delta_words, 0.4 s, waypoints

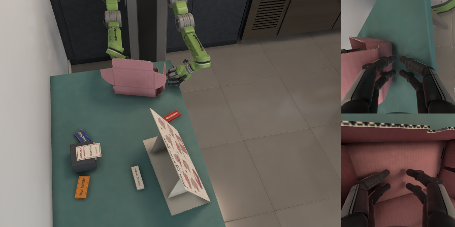R -169 1403 1264, 30 95 -4, 95 -30 -10, 35, tips 18 -25 146, 18 26 146, -18 26 146, -18 -26 147. L 50 1391 1282, -71 71 5, 70 71 -5, 6, tips 19 11 147, 18 -12 147, -18 -12 147, -18 11 147. Base. Camera 1428, 3 80 60, 100 -4 0

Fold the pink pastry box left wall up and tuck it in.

R down 11 away 3 tipright 1 open 10t499490502i500499500m500500500r500497501 L left 7 up 7 near 1 tipright 4 open 34t500520500i500481500m500473499r500520500 B501500500
